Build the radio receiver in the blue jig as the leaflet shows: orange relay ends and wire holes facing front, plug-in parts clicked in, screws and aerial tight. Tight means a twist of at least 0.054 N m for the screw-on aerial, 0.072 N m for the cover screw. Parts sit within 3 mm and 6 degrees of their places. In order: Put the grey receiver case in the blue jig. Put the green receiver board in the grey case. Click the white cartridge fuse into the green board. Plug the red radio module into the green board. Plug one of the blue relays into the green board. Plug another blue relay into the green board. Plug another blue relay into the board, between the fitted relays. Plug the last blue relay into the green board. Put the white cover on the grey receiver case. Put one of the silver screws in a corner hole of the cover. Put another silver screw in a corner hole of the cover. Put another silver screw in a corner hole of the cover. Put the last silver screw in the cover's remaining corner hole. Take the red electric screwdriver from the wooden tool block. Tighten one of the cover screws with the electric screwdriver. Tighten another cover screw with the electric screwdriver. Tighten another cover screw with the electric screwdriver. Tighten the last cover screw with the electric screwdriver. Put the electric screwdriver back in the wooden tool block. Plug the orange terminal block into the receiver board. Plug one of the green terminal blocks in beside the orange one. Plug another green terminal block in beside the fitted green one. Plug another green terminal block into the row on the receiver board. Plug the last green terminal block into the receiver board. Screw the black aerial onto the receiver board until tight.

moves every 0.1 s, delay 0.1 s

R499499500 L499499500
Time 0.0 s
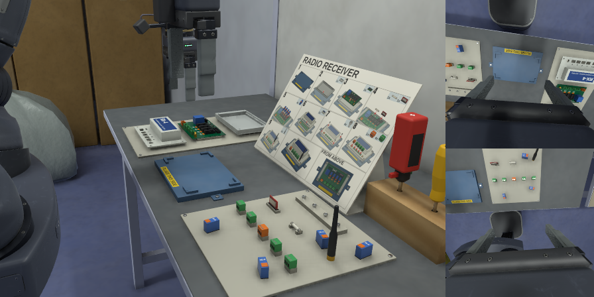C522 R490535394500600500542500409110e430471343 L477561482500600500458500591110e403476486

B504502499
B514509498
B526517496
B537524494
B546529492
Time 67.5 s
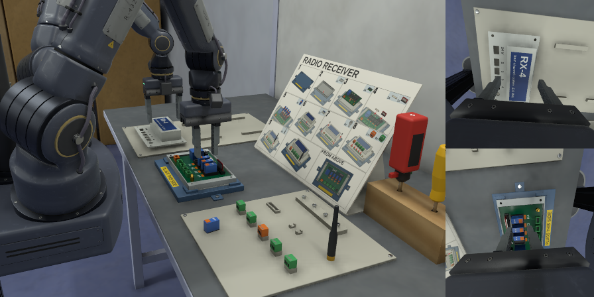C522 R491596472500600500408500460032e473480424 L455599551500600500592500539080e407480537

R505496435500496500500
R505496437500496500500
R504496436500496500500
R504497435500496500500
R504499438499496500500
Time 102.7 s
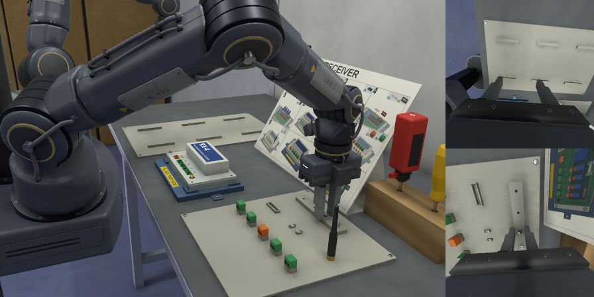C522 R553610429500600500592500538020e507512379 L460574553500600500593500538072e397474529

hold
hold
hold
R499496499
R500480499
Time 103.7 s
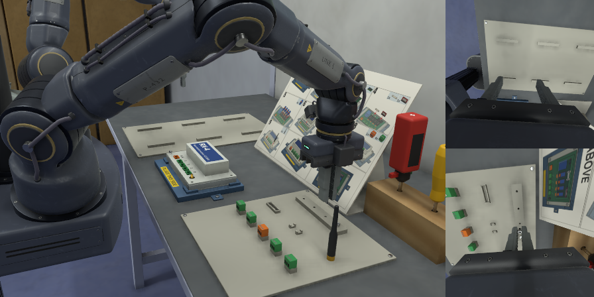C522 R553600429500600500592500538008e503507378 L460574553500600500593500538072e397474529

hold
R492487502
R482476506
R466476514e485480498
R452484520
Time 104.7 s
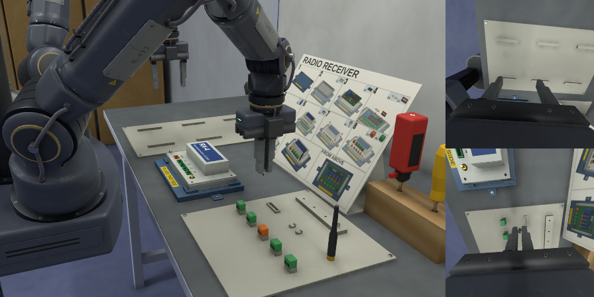C522 R516591444500600500592500538008e492491382 L460574553500600500593500538072e397474529

R442500524
R442501524e497494519
R445502522e500496521
R455506517
R467510513
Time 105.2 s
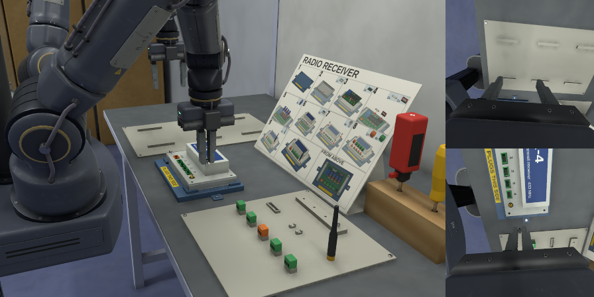C522 R490592455500600500592500538008e490488390 L460574553500600500593500538072e397474529

R483519507
R494524502
R499517499
hold
hold
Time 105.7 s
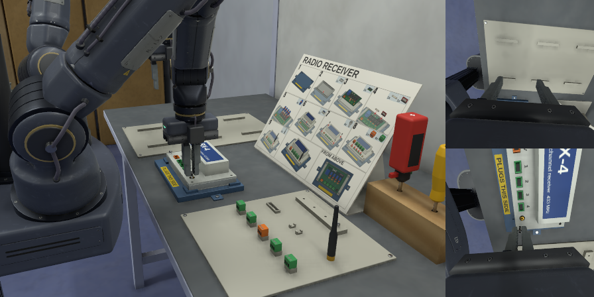C522 R483601457500600500592500538008e494490399 L460574553500600500593500538072e398474529

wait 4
R500500499
hold
hold
hold
R499502499
R499505498
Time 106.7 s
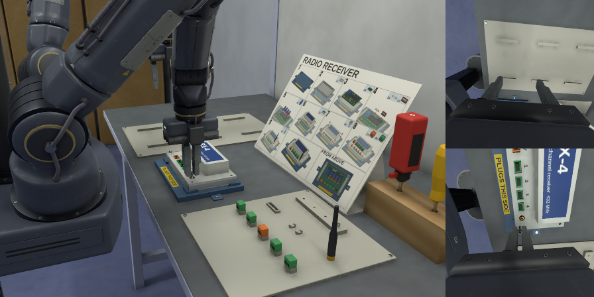C522 R484601457500600500592500538008e494490399 L460574553500600500593500538072e398474529

R499508498
R499510499
hold
R499502500
hold
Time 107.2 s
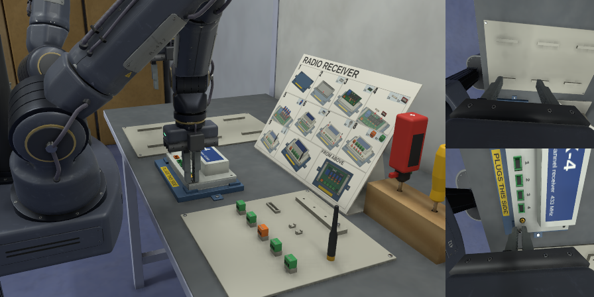C522 R484604457500600500592500538008e495492401 L460574553500600500593500538072e398474529

hold
R500500499500500500510
R500500499500500500509
hold
R499499499
R499492499
R499479499
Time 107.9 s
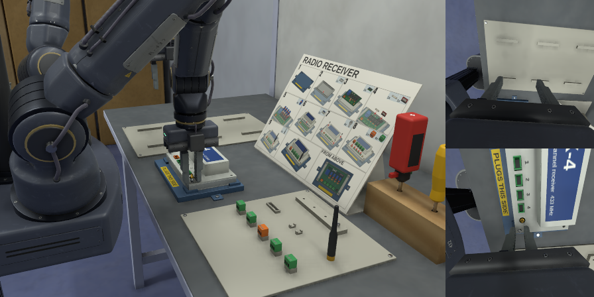C522 R484604457500600500592500538017e495492401 L460574553500600500593500538072e397474529

R510473494500500500503
R530477484
R545485475
R551493472
R554497471e503509472
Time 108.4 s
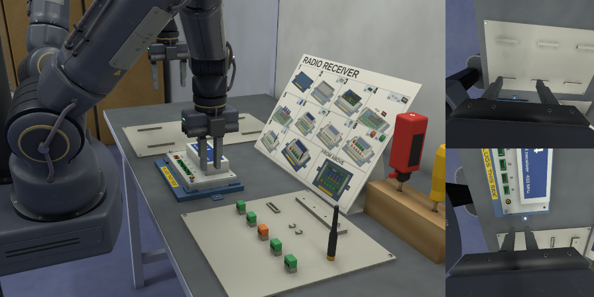C522 R497594450499600500592501538020e491488389 L460574553500600500593500538072e398474529

R553500471
R553500471
R553500471500500499500
R553499471
R553500471
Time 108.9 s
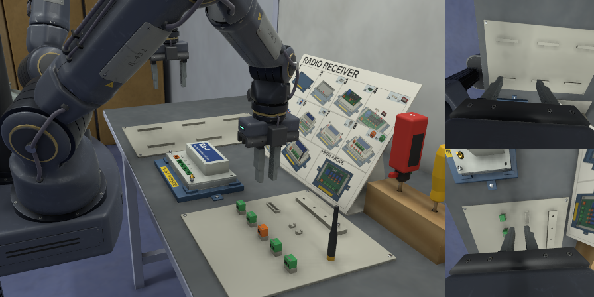C522 R529594434499600500592500538020e494495376 L460574553500600500593500538072e397474529

R553501472
R552502472
R546504475
R536507480
R522514488e512519498
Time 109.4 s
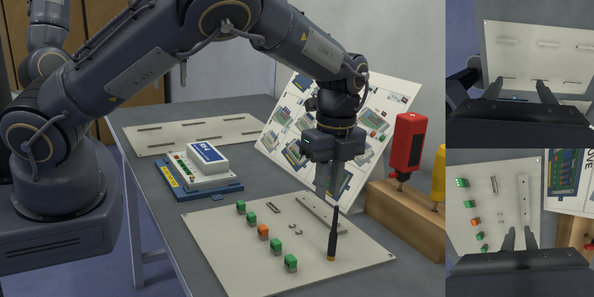C522 R554596421499600500592501538020e500505374 L460574553500600500593500538072e397474529

R508523495
R501522500
R499511501
hold
hold
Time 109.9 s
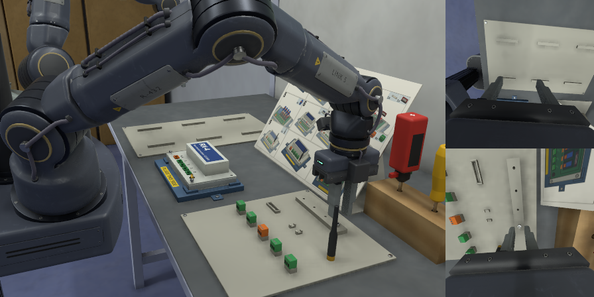C522 R557603419500600500592500538020e504510374 L460574553500600500593500538072e397474528

hold
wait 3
R498505501
R498512501
R499515500
R499513499
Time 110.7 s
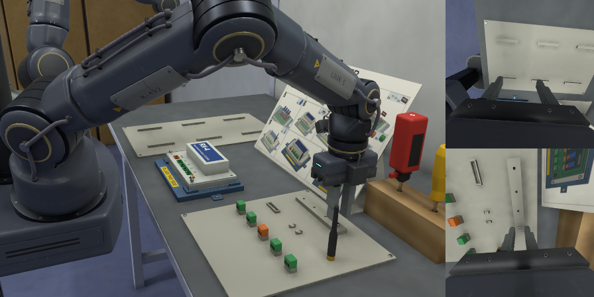C522 R557606420500600500592500538020e504511374 L460574553500600500593500538072e397474529

R499507499
hold
hold
R499499500500500500480
hold
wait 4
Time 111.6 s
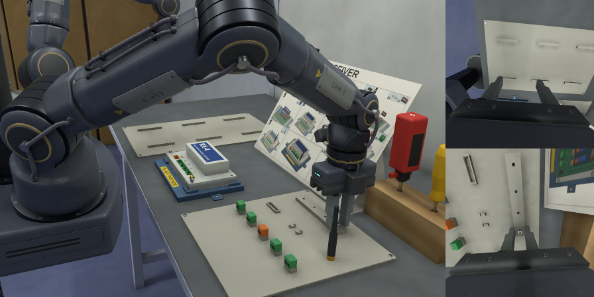C522 R557610420500600500592500538020e505513374 L460574553500600500593500538072e397474529

hold
hold
R499496500
R499481500
R499467500
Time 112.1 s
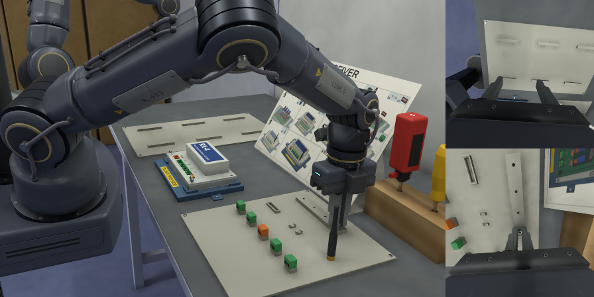C522 R556608420500600500592500538008e505512374 L460574553500600500593500538072e397474529

R499473500
R499488500
hold
R500500499
hold
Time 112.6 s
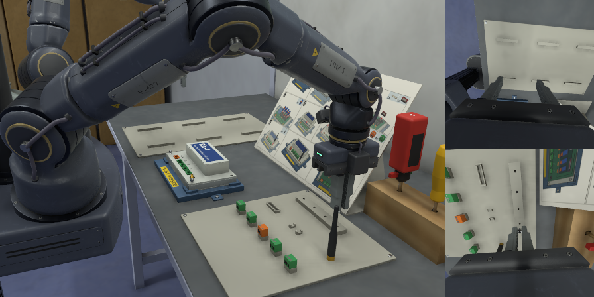C522 R557600420500600500592500538008e502508374 L460574553500600500593500538072e397474529

hold
hold
hold
R492486506
R483475515
R469475529e489481506
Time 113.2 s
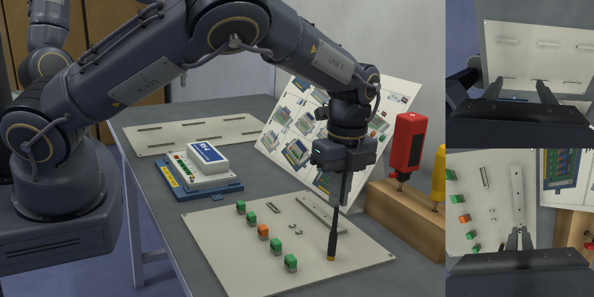C522 R555597421500600500592500538008e502507374 L461574553500600500593500538072e397474529

R458485539
R451492545
R449496547
R450499545
R449500547
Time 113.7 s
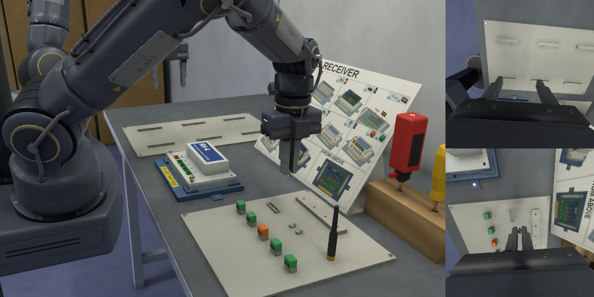C522 R529591445500600500592500538008e497496384 L460574553500600500593500538072e397474529

R449500547e503497528
R452502544
R460506535
R471510525
R485518513
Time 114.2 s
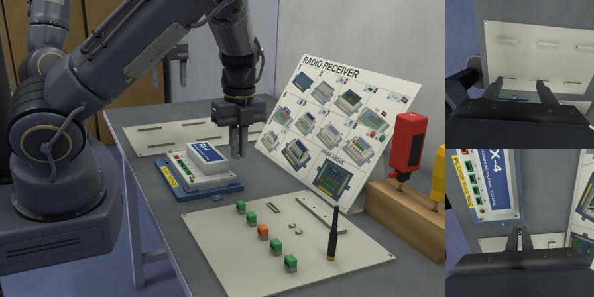C522 R508593465500600500592500538008e498495396 L460574553500600500593500538072e397474529

R495524504
R499517499
hold
R499500499
hold
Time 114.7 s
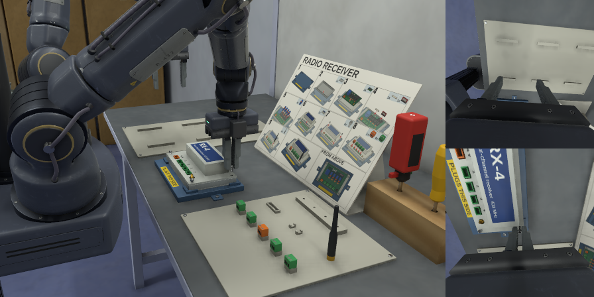C522 R506600467500600500592500538008e500498402 L460574553500600500593500538072e397474529

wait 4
R500499499
hold
hold
hold
R499502498
R499505498
R499509499
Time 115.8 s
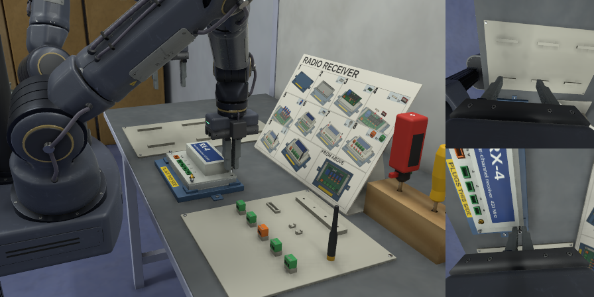C522 R506602466500600500592500538008e501499402 L460574553500600500593500538072e397474529

R499509499
R499506499
hold
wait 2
R500499499500500500510
R500499499500500500509
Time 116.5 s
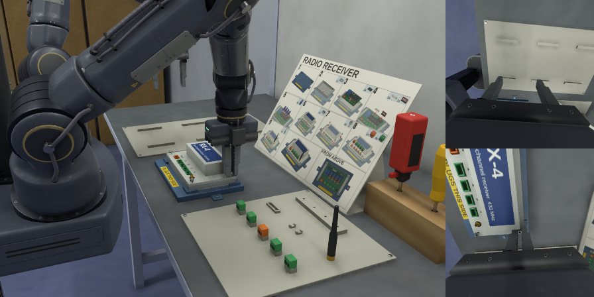C522 R506604466500600500592500538008e501500403 L460574553500600500593500538072e397474529

hold
hold
R499493500
R499480500
R508467495502506500540
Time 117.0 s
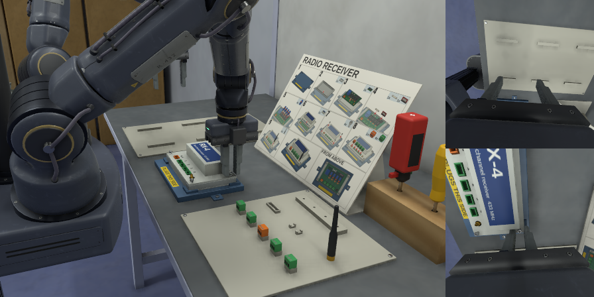C522 R506602466500600500592500538017e500498402 L460574553500600500593500538072e397474529

R524461487504517501540e488486472
R537463480505525501540e489489469
R545466477505529501540
R546470476505528501540
R549470475506529500530
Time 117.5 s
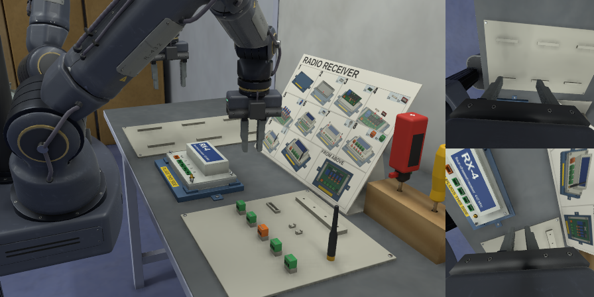C522 R519585460500600506600500508028e495492390 L460574553500600500593500538072e398474529

R548470475506528499500
R547470476505527498500
R548471475505528498500
R550470475505528497500
R549471475504528497500
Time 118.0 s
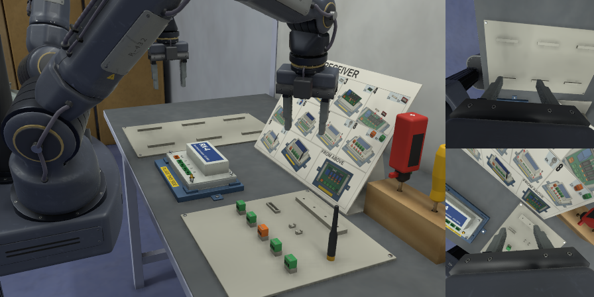C522 R548568446508598516588501452058e491490382 L460574553500600500593500538072e397474529

R549470474504528496500
R549471474504528495500
R550471474504528495500e511510506
R546477477503525495500
R538486481502520496500
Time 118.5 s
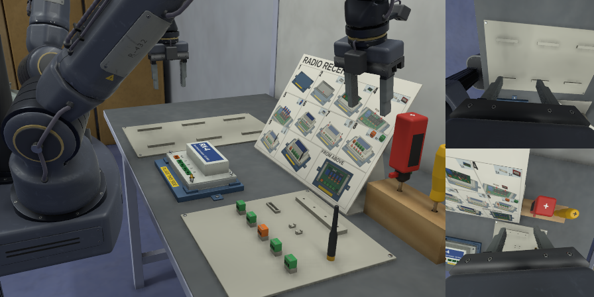C522 R575553433523596516553501415058e494493384 L460574553500600500593500538072e397474528

R526500490500513497500
R516516497
R508520502
R502511501
hold
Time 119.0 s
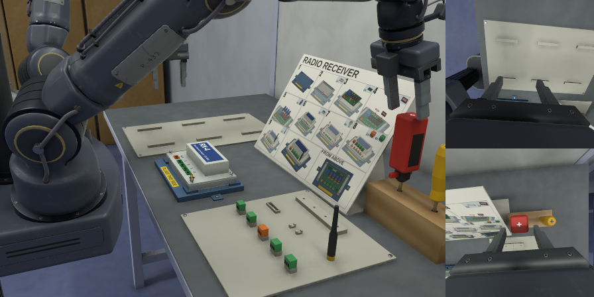C522 R586557429528595512539500408058e499498388 L460574553500600500593500538072e397474528

hold
hold
hold
R503514501
R506528503
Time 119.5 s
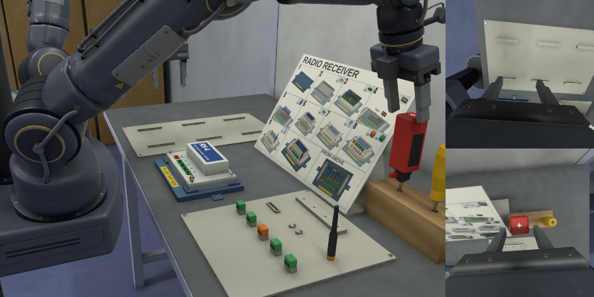C522 R586559430528595512539500408058e499498388 L460574553500600500593500538072e397474528

R508537503
R508532503
R506526503
R504516502
hold
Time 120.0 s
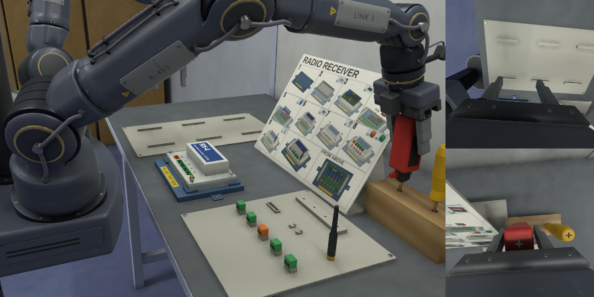C522 R590574431528595512540500408058e504504389 L460574553500600500593500538072e397474528

R499501500
R499499500
R499499500501500500460
R499499500501500500460
R499499500500500500460
R499499500500500500460
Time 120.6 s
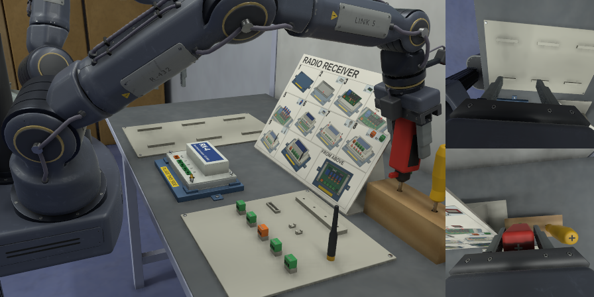C522 R590575431528595513539501408057e505505389 L460574553500600500593500538072e397474528

R499500499500500500460
R499499500500500500490
R499489500500500500490
R499471500500500500490
R498455499
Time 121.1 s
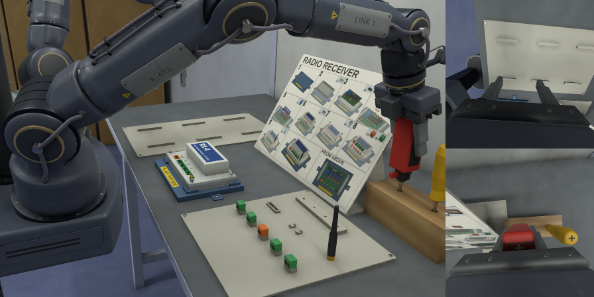C522 R591574432528595512539500408042e505505390 L460574553500600500593500538072e397474528

R498449499
R498460499
R499480500
R499495500
hold
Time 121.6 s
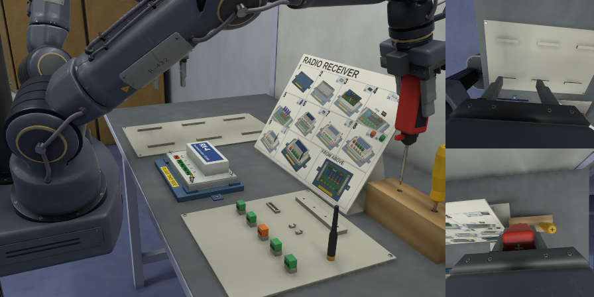C522 R590555431528595512539500408042e502501392 L460574553500600500593500538072e397474528

hold
hold
hold
R484496495
R468495492e478477476
R450494493
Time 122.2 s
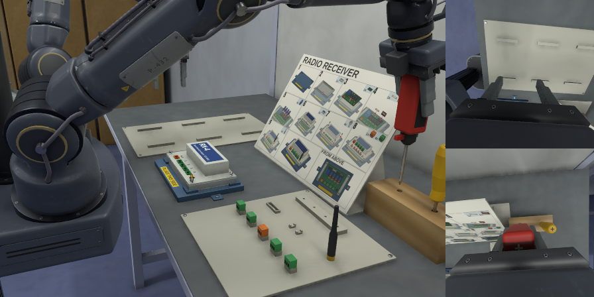C522 R587555430528595512539500408042e497496387 L461574553500600500593500538072e397474528

R440496499
R436497507
R436498514
R438498519
R438497522
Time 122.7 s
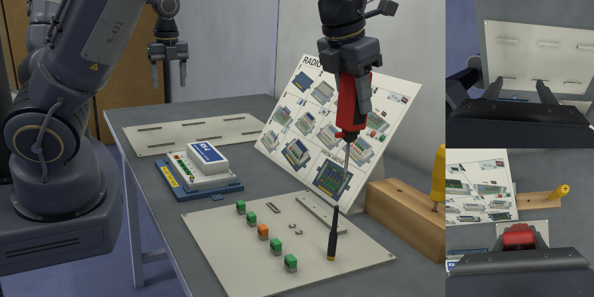C522 R559554432529595512539500408042e480482379 L460574553500600500593500538072e397474529

R439497522500501500500
R438497523
R439497522
R440498522
R439498522
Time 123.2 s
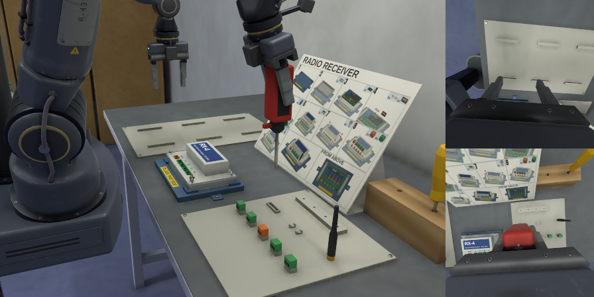C522 R527554443529595512538500408042e463474378 L460574553500600500593500538072e398474529

R439498522500500501500
R438498523
R441500521
R451504517
R464509513
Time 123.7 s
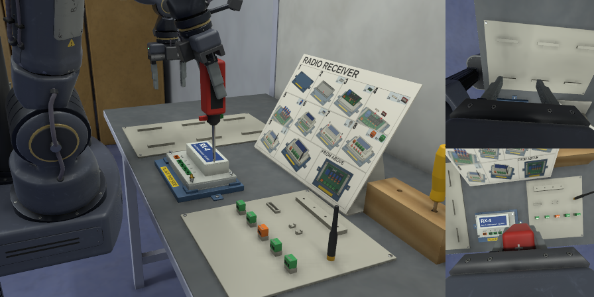C522 R492554455529595512538500408042e454471378 L460574553500600500593500538072e398474529

R482515507
R493520502
R498513500
R499504499
hold
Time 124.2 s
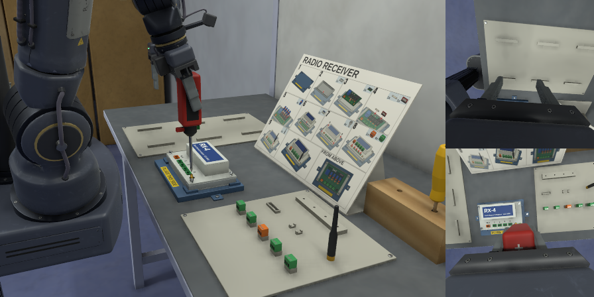C522 R486562458528595512538500408042e458471381 L460574553500600500593500538072e398474529

hold
hold
R499505499
R499511499
R499512499e510503504
